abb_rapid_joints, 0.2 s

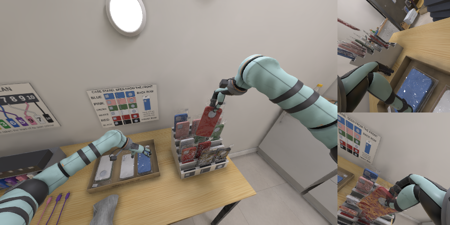R joints 76 53 -39 97 106 -106 85, 533 -138 412, -11 20 -97, 99 14 -8, 6, tips 13 27 105, 20 46 106, 6 46 105. L joints 33 50 -35 91 104 -71 -38, 477 212 98, 14 -1 -99, -17 98 -4, 81, tips 13 11 103, 18 -88 105, 3 -89 105. Torso joints 326. Base. Head 6 32. Camera 109 10 674, 82 9 -57, 11 -99 -1
T_ROB_R: MoveAbsJ [76.4,53.1,-39.1,97.4,106.3,-106.0,84.6], vmax, fine, tool0;
T_ROB_R: g_MoveTo 6.5;
T_ROB_R: Set_thumb [12.7,26.8,104.6];
T_ROB_R: Set_index [20.1,45.8,105.6];
T_ROB_R: Set_middle [5.8,45.9,105.3];
T_ROB_L: MoveAbsJ [33.0,49.8,-34.9,91.3,104.1,-70.7,-38.3], vmax, fine, tool0;
T_ROB_L: g_MoveTo 80.6;
T_ROB_L: Set_thumb [13.0,10.7,103.1];
T_ROB_L: Set_index [17.8,-87.9,104.7];
T_ROB_L: Set_middle [3.2,-89.4,105.2];
Set_torso [326.1];
Set_base [0.0,0.0,0.0];
Set_head [6.1,31.9];

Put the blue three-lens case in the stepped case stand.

T_ROB_R: MoveAbsJ [68.8,58.2,-32.1,99.0,103.1,-100.2,69.9], vmax, fine, tool0;
T_ROB_R: g_MoveTo 0.0;
T_ROB_R: Set_thumb [13.9,39.1,100.9];
T_ROB_R: Set_index [18.7,39.6,103.4];
T_ROB_R: Set_middle [5.0,39.4,102.3];
T_ROB_L: MoveAbsJ [35.6,46.3,-36.7,83.0,104.0,-70.5,-35.2], vmax, fine, tool0;
T_ROB_L: Set_thumb [13.2,10.8,103.1];
T_ROB_L: Set_index [17.7,-88.7,104.5];
T_ROB_L: Set_middle [3.3,-89.6,105.1];
Set_base [-0.1,0.0,0.0];
Set_head [6.1,32.1];
